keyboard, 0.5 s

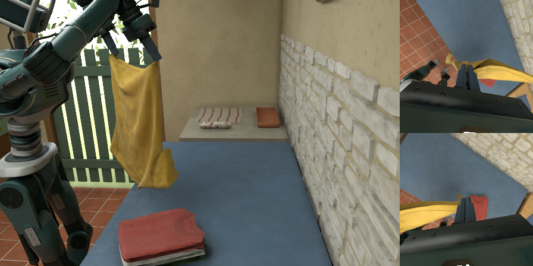R -137 107 1050, 46 89 8, 57 -22 -79, 0. L -320 106 1284, 37 93 7, 59 -18 -79, 4. Base. Camera 1449, -1 32 95, 100 4 0

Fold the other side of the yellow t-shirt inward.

L> z2
